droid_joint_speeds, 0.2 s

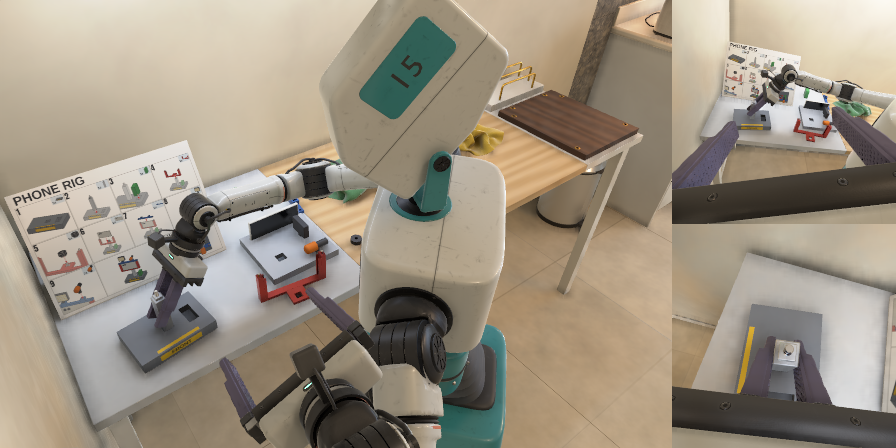R joints 67 12 -66 76 -117 68 -1, 591 72 70, 30 47 -83, 84 -54 0, 23. L joints -27 58 106 131 -36 93 18, 217 302 417, 63 -69 -35, -60 -72 35, 128. Torso joints 343. Base. Camera 35 693 954, 19 -74 -64, -97 -25 0

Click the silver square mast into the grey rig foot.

[0.02, 0.00, 0.01, 0.01, 0.02, 0.02, 0.00, 1.00, 0.00, -0.01, 0.00, 0.01, 0.00, 0.00, 0.00, 0.00, 0.004, 0.000, 0.000, 0.00]
